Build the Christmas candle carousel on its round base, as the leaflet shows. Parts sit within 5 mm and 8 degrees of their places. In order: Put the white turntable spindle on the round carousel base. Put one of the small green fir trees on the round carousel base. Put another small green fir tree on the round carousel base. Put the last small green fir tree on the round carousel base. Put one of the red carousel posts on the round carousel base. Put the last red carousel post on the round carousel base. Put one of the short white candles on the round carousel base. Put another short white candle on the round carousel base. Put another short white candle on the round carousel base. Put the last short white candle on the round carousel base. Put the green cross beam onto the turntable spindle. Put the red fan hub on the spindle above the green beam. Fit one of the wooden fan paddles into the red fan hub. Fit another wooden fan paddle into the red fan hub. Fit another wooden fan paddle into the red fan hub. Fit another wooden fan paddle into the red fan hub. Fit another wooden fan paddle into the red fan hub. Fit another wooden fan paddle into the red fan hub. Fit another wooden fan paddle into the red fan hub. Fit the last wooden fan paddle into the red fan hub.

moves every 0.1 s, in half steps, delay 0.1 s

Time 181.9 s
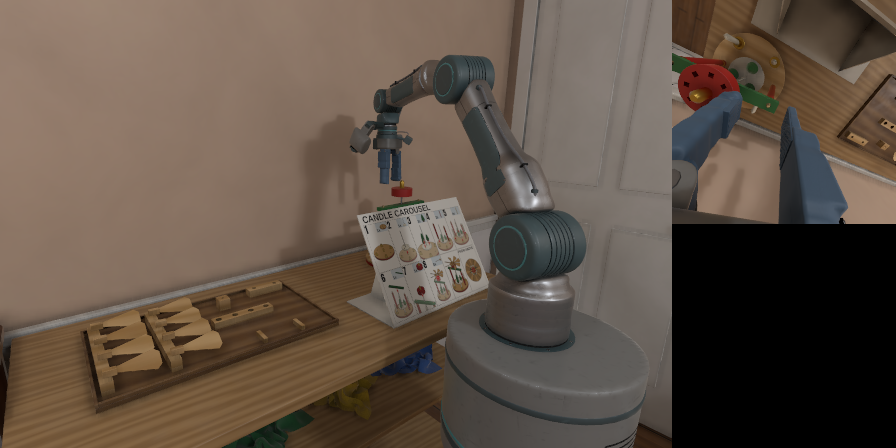C514 R538547572498600495429495430052e572472487

R421538408492530503500
R422538409492530504500
R421536408492528504500
R423536408492528505500
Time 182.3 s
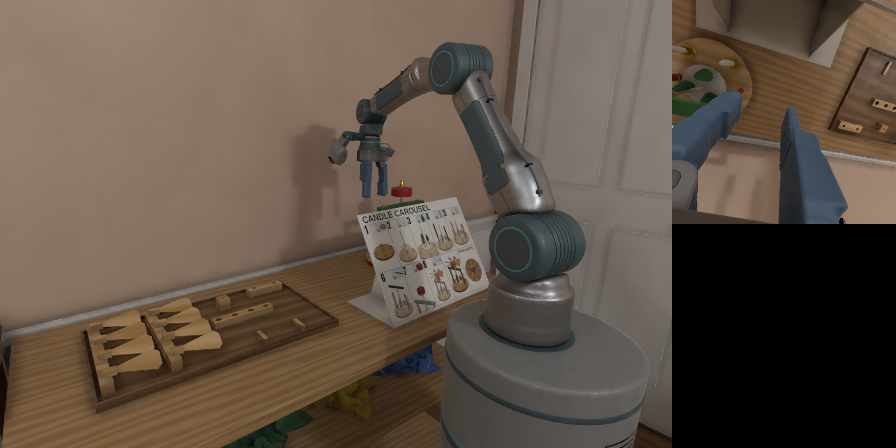C514 R521556554495599491416491447052e567468479

R423536408494530506500
R424538411494530504500
R422536411494528504500
R423538411494528506500
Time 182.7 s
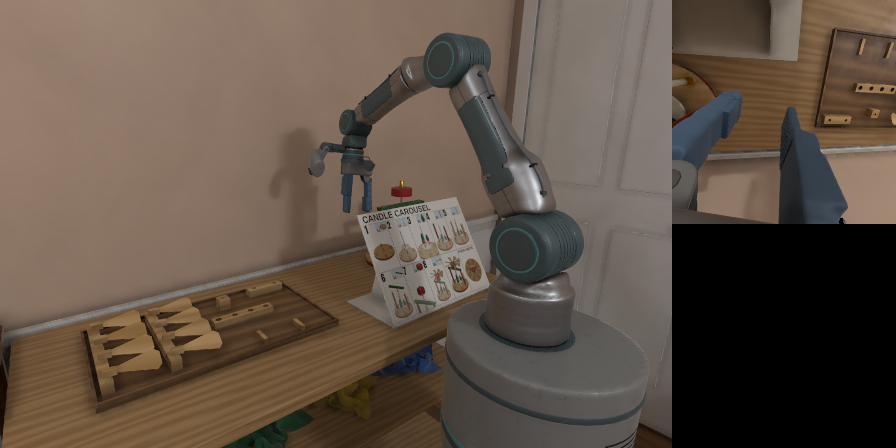C514 R506564537491599488407487465052e563466472

R422536410494528507500
R425536410494530507500
R424536411495528507500
R424538412495528507500
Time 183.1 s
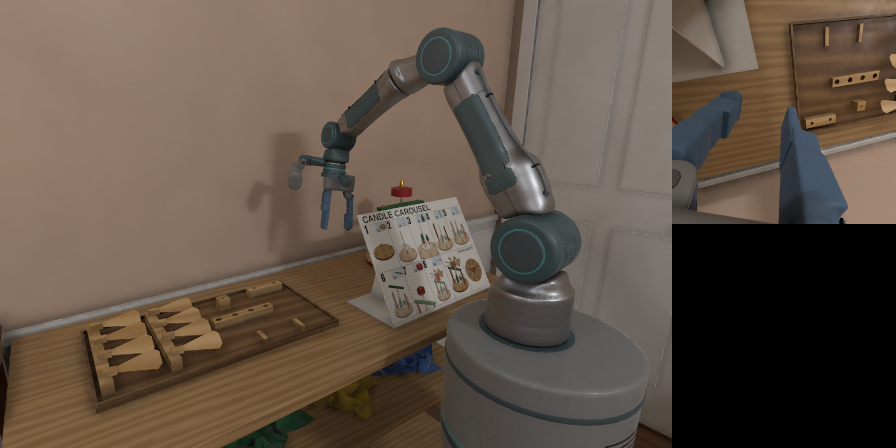C514 R490572519484598487403482485052e558465466

R423536413496528508500
R423536413496530506500
R424536411496530508500
R422538412497528508500
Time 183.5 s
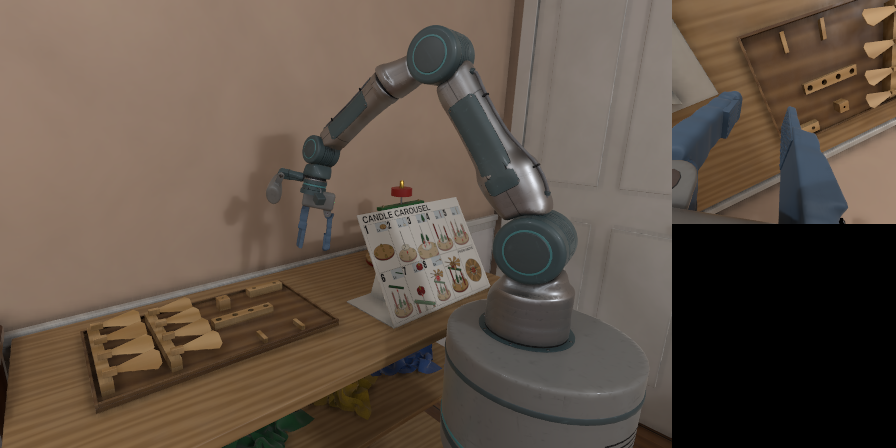C514 R474580502478597488403478506052e552466461

R425538413495528509500
R424536414495528507500
R425536415496528509500
R423536414499528509500
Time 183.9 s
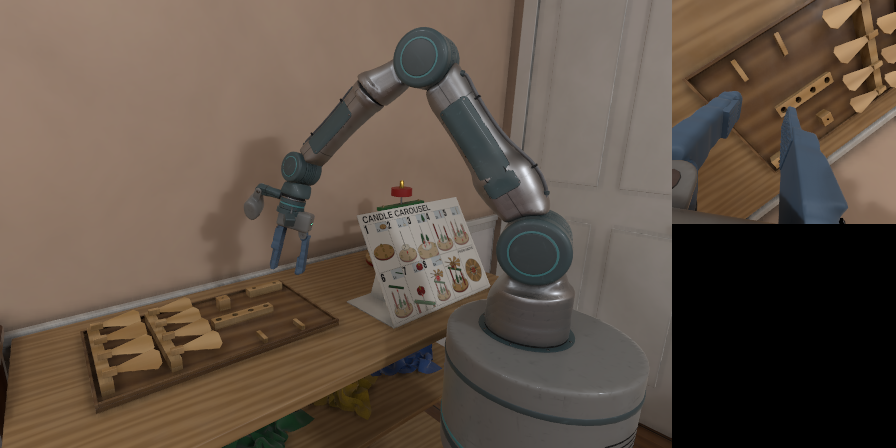C514 R458588484471595491407474525052e543469455

R425536414499528509500
R423536414500528509500
R424536416498528510500
R424536415498528508500
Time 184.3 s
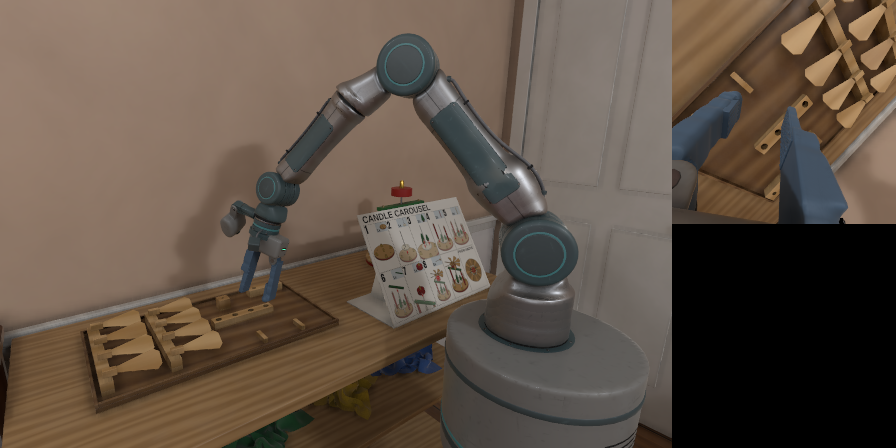C514 R442596467465594497415470543052e533473447

R428534418498526508500
R432532423500524507500
R446524438501520507500
R461516454500514506500
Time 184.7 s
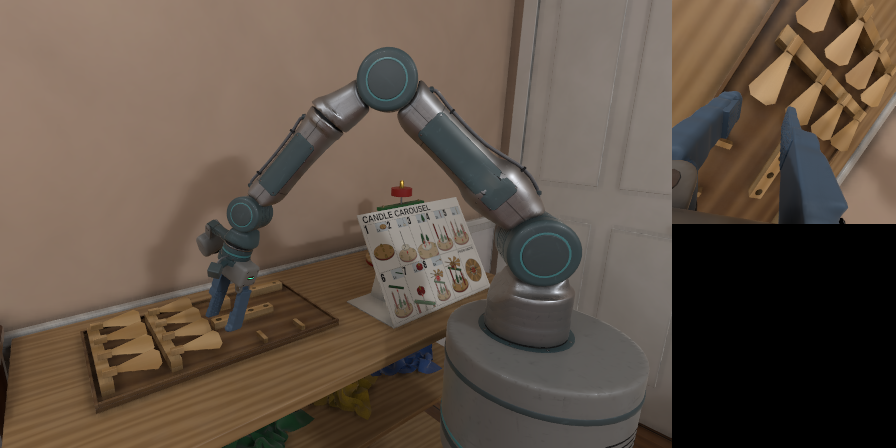C514 R428603452461592503425466557052e523480439

R482508476499508504500
hold
hold
hold
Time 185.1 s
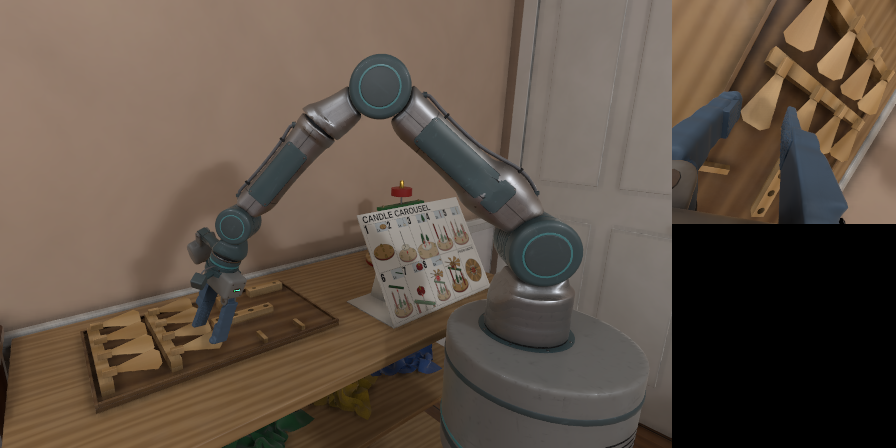C514 R425604449460591504428466560052e521482437

hold
hold
R504496501
R506496503
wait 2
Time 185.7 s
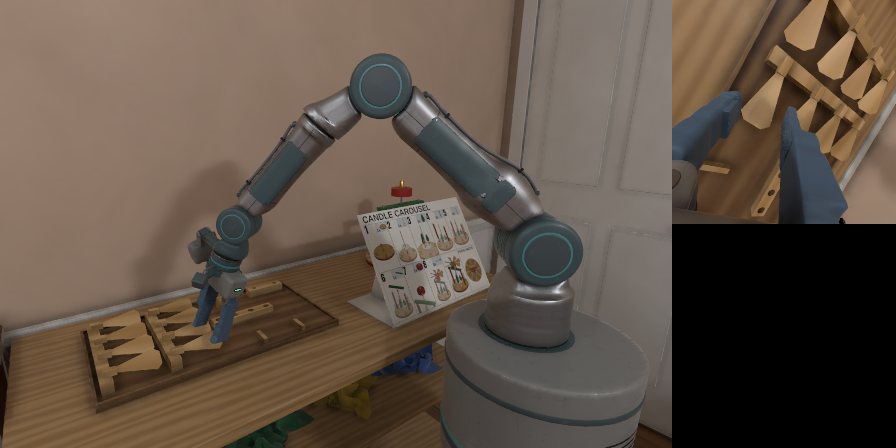C514 R426604449460591504428466560052e522482438

hold
R504518501503502500500
R506538503
R506546500
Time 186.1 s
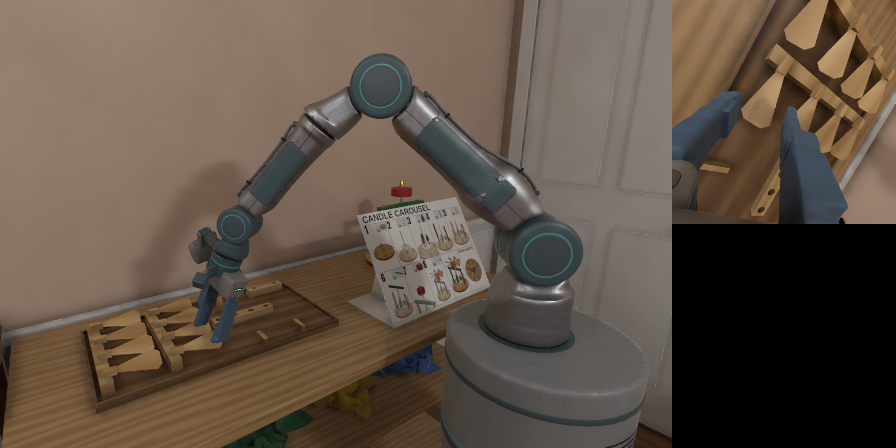C514 R426607450460592505428465560052e520484437

R504532498
R506516500
hold
R503496500
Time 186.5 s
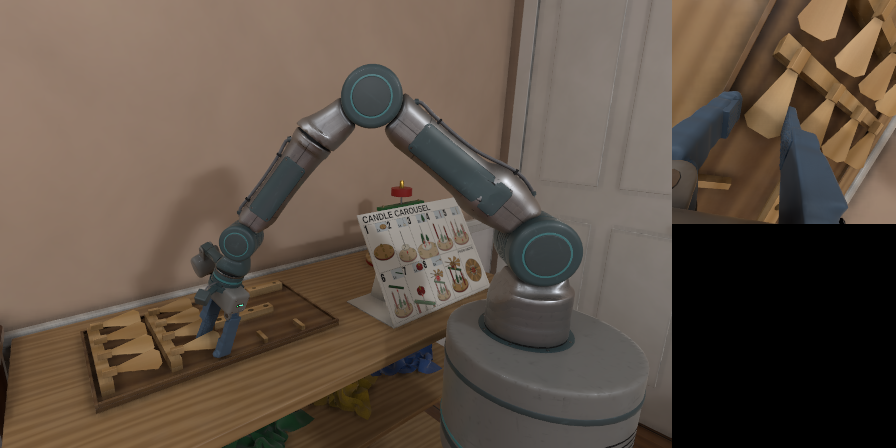C514 R426613450460591506428465560052e518486438

hold
hold
hold
R503496500500500500460
R503498500500500500460
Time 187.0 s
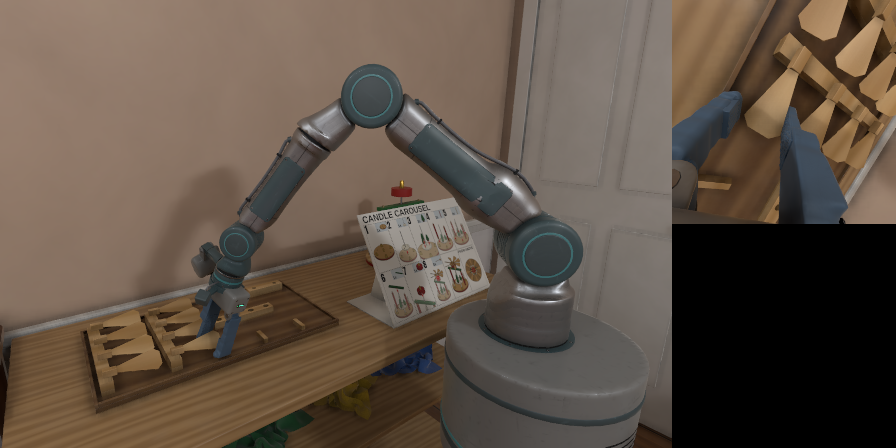C514 R426613450460592506428465560051e518486438

R503498500500500500460
R501498499500500500490
R501492499501500501490
R501470499501500501490
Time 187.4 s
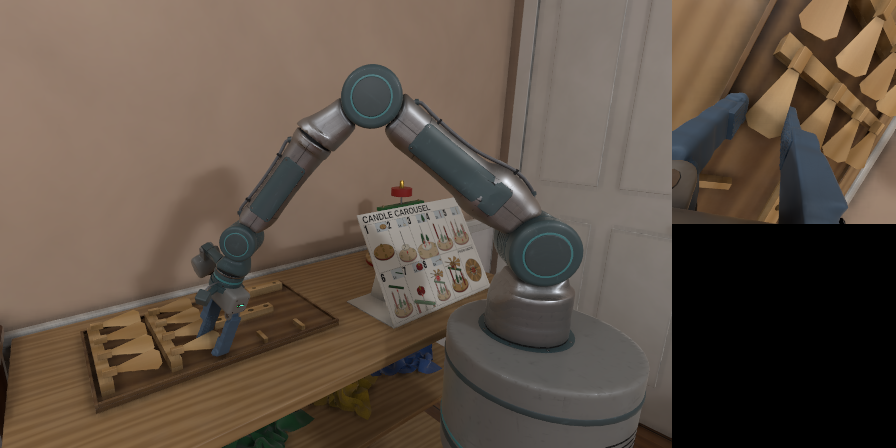C514 R426613450460592506428465560045e518486438

R501442499
R501414501
R504400504
R515392516500502500500
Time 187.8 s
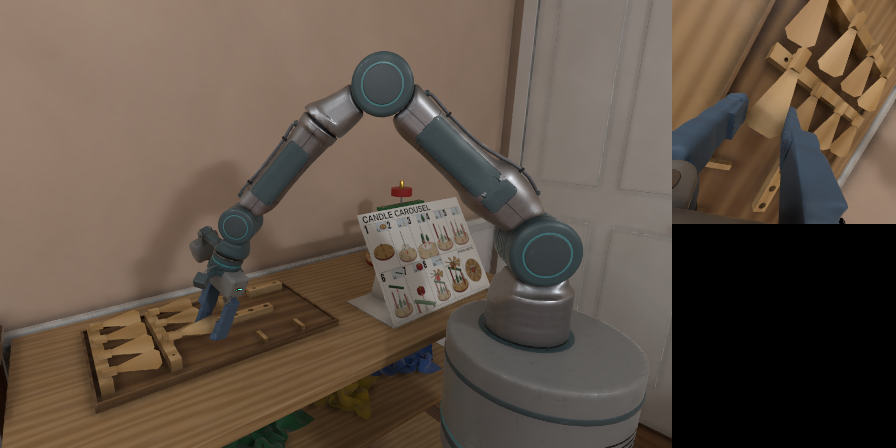C514 R426599450460591506428464560044e525479437

R525392532499504499500
R542404555499508499500
R555422571501510499500
R566444582501510499500
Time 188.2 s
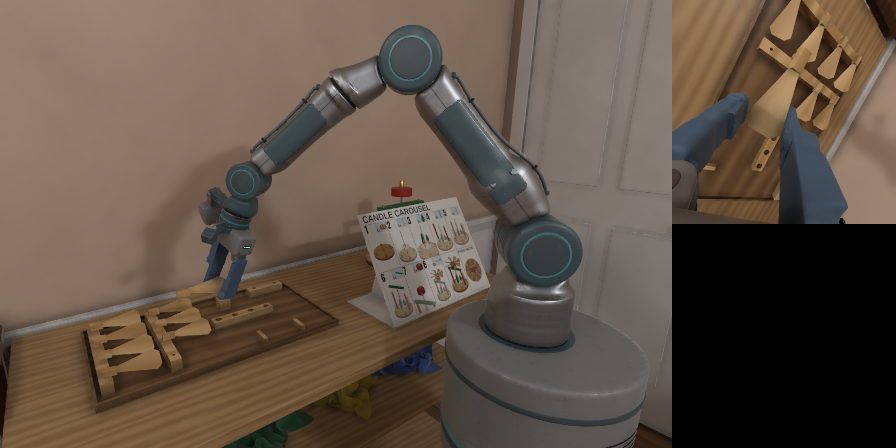C514 R434580460460591507431465563044e537469440

R571458589501510498500
R575470595500512500500
R575474595501512498500
R575474592501512498500
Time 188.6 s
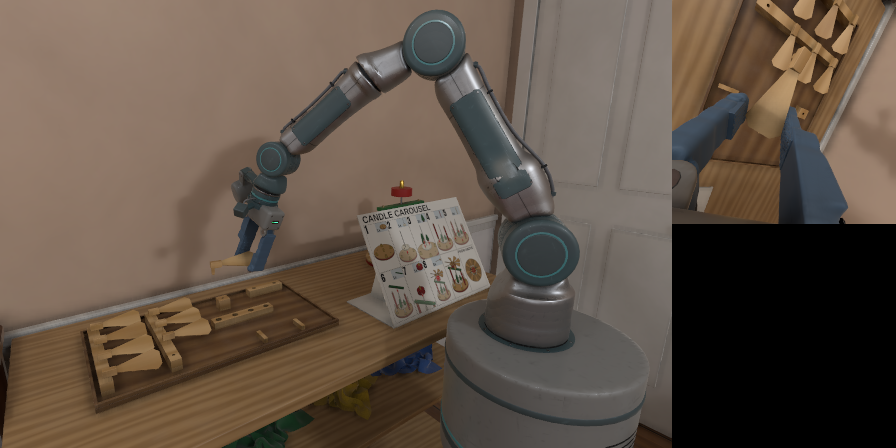C514 R448573478461592510436465568044e548463445

R577474591501512498500
R581476591501512498500
R581474591501512498500
R580474590501512498500
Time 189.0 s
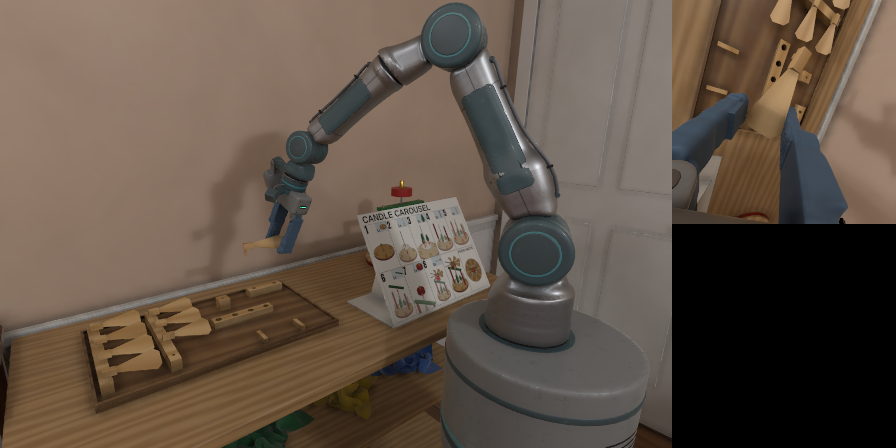C514 R463569496462592513441465573044e558460449

R581474590501514498500
R583476588501514498500
R585476586501512498500
R584474585501512498500
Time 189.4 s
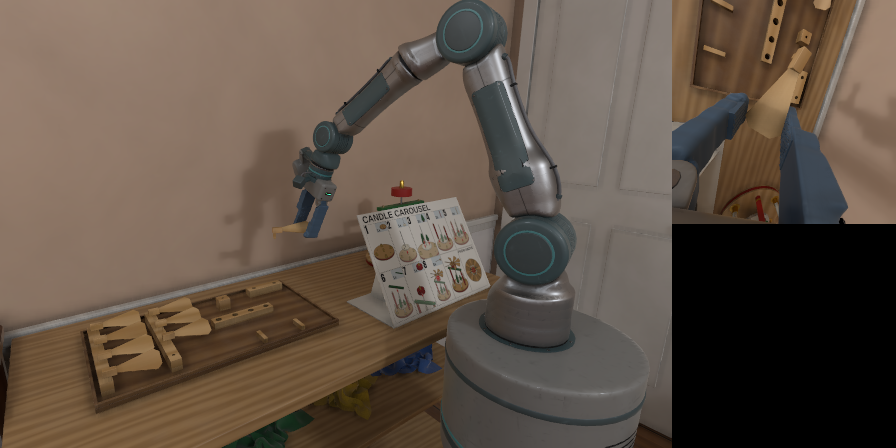C514 R480564514464592516447466578044e566457451

R585474585501512498500
R585474585501512498500
R587474584500512500500
R589474582500514500500
